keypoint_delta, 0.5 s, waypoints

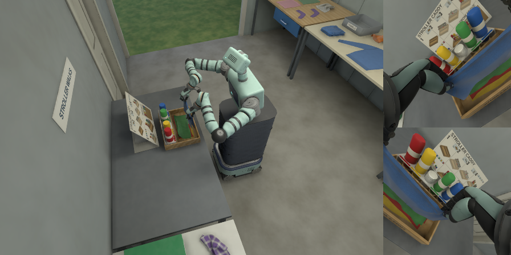R -126 1150 1227, -1 100 0, -97 -1 -25, 0, tips 7 37 101, 15 41 105, 3 49 104. L -83 1155 1049, 1 100 0, 97 0 24, 0, tips 12 -36 103, 14 -46 106, 3 -45 104. Base. Camera 1356, -5 77 64, 100 7 0

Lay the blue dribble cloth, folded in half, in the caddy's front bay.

R508551505503500500503501500t508513495i502488495m500496498 L508561505t503486494i502515494m501503499 B500500500
